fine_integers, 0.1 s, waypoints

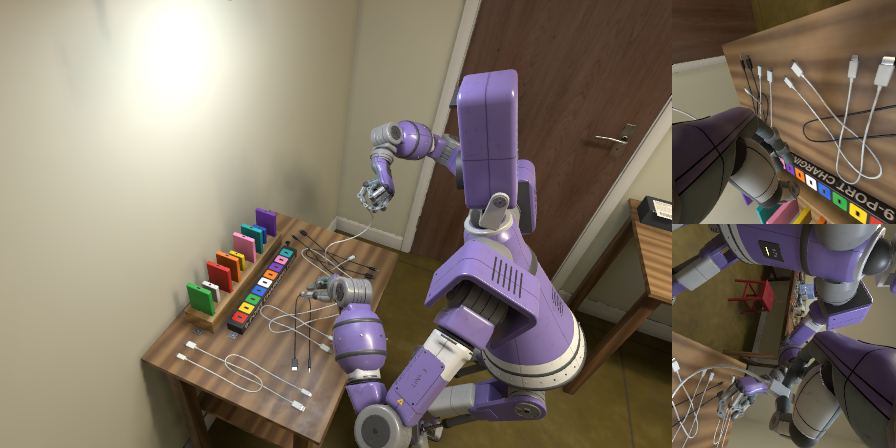R 398 -70 326, 41 66 -63, -84 55 3, 4, tips 18 33 106, 19 59 108, 6 45 63, -10 43 56. L 464 130 143, 88 6 -48, 21 85 48, 20, tips 15 -29 125, 24 -64 126, 6 -64 125, -10 -40 66. Base. Camera 182 803 1049, 24 -71 -66, -92 -38 8
39783,-7048,32618,-10834,20394,5615,433,1824,3285,10639,1862,5932,10822,615,4504,6271,-1027,4334,5586,46422,12972,14254,5404,20250,3962,2027,1527,-2905,12451,2358,-6440,12551,602,-6426,12541,-1021,-4016,6646,0,0,0

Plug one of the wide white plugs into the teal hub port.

39925,-3872,24788,-8477,24096,3653,0,1924,4885,9740,2162,4431,10022,617,4424,6325,-1026,4342,5588,46378,11692,14003,6141,18987,4298,2026,1514,-2885,12454,2376,-6372,12567,600,-6445,12548,-1030,-4028,6635,-9,-99,0
